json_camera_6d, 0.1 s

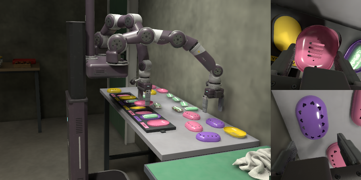R 433 110 1488, -2 97 23, -95 5 -32, 90. L 52 71 1625, -3 97 24, 42 23 -88, 84. Base. Camera 520, 3 -97 -23
{"right": {"position": [0.433, 0.110, 1.488], "rotation": [0.320, 0.229, -0.919, -0.947, 0.053, -0.316], "gripper": 0.090}, "left": {"position": [0.052, 0.071, 1.625], "rotation": [0.907, -0.078, 0.414, 0.421, 0.227, -0.878], "gripper": 0.084}, "base": [0.000, 0.000, 0.000]}

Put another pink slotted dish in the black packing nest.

{"right": {"position": [0.433, 0.110, 1.488], "rotation": [0.323, 0.229, -0.918, -0.946, 0.053, -0.320], "gripper": 0.090}, "left": {"position": [0.053, 0.081, 1.602], "rotation": [0.943, -0.052, 0.329, 0.332, 0.226, -0.916], "gripper": 0.080}, "base": [0.000, 0.000, 0.000]}
